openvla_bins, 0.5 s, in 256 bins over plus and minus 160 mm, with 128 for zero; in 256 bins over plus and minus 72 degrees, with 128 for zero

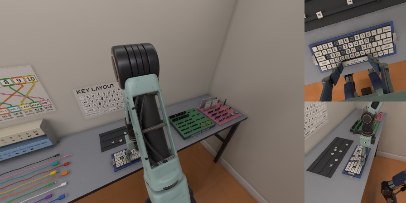R -91 334 714, 1 83 55, 90 -24 35, 91. Camera 716, 0 -83 -56

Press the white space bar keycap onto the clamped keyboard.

128 131 130 128 128 129 197
